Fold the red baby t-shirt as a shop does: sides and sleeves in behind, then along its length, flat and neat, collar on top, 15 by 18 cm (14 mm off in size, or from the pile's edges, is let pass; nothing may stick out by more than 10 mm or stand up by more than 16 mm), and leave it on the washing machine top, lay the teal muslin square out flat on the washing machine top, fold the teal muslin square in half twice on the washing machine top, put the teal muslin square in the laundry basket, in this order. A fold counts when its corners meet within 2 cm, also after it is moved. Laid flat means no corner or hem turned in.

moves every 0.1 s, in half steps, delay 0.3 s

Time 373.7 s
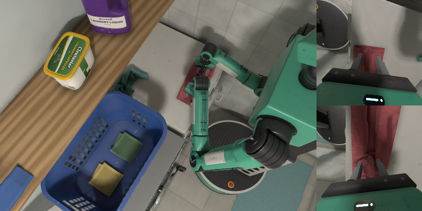C569 R563838435496600499404497526052e643814394 L544835390490599505415489551047e550806296

R521508542502524496500 L518528530495504492500
R517516536500522496505 L516526525497504492503
R512520527498518498500 L512522521497504494500
R510518521498514498500 L511518517498502496500
R507510511500508498500 L505510508
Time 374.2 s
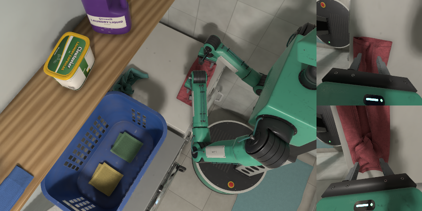C569 R568839446499600500410499545068e642814396 L548842397498600501415498553050e552805305

hold
hold
hold
R502506498 L500506496
R502516500500502500500 L497512494
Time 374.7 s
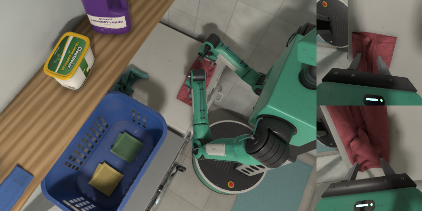C569 R569842449500600500414500551068e641814396 L549845400500600500416500554050e553805308

R502524500 L495518490
R502524498 L495520490
R502522498 L495520490
R500518498 L497514490
R500510500 L499508494
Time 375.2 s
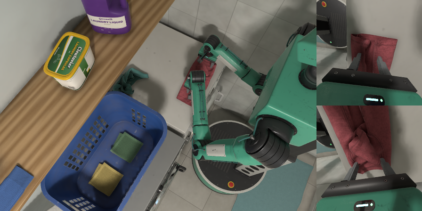C569 R569847449500600500414500551068e642814395 L548849399500600500416500554050e553806306

hold
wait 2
R502500498
R502502498 L500500498
R500502498 L500502498
R500502498
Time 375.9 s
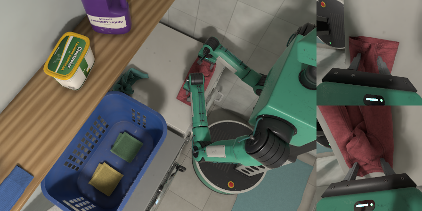C569 R569849450500600500414500551068e642814395 L547851398500600500416500554050e553806305

R500504498 L502502498
hold
hold
L500502498
R502504498
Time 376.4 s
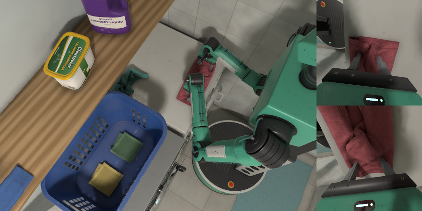C569 R569850449500600500414500551068e642814395 L547851398500600500416500554050e553806305

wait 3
R500502498500500500504 L500502498500500500505
hold
hold
L500502498
R502504498500500500505 L500502500500500500504
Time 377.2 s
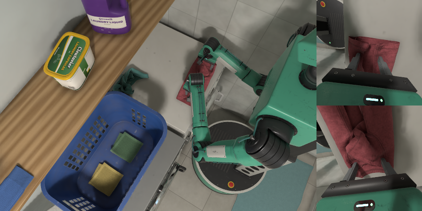C569 R569850449500600500414499551071e643814395 L547851398500600500416500554055e553806305

hold
R502502498500500500504 L500502498500500500505
hold
R500502498498500498504 L500502500500500500505
hold
R500504500500500500505 L500502500500502500504
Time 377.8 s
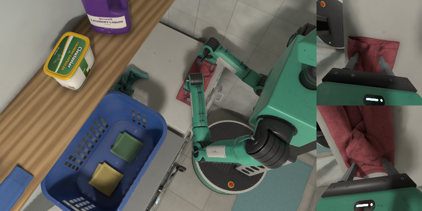C569 R569850449499600500414499551080e643814395 L547851398500600500416500554063e553806305

hold
R502502500
hold
hold
L500502498
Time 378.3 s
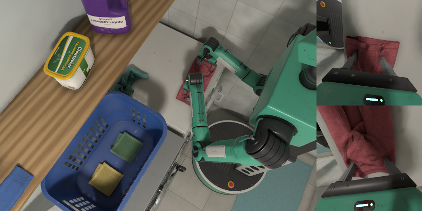C569 R569850449500600500414500551088e642814395 L547851398501600500416500555072e553806305

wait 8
R502488498 L500488498
R502474498 L500474498500500500497
R500466500 L500466500
R500464498500498500500 L500462496502498502496
R500466496502494502500 L497462488507498507500
R500470494504490504497 L490464475511498509492
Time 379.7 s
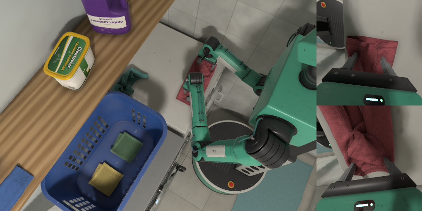C569 R569847450500600500414500551088e641814395 L546848398501600500416501554069e552805305

R499474492504488504500 L483466458511496511500
R499476490504486504500 L476468448513496511493
R497478488504486504500 L473476442513496511500
R497480488504486504500 L471484441513498509496
R495482488504484504500 L474492446513500509500
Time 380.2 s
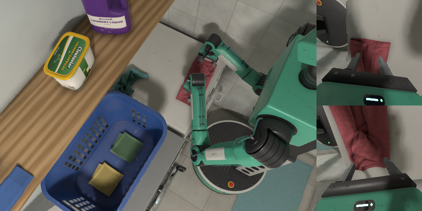C569 R569839449497600502411496545088e642814396 L544839392494600508415491552049e550806295

R495482488504482504500 L474496448513502509496
R493482485504482504500 L476500450513502509500
R493484483504482504500 L476498450511502509496
R494486481504482504497 L476498450511502509500
R493488483504484502500 L476498454511502507497
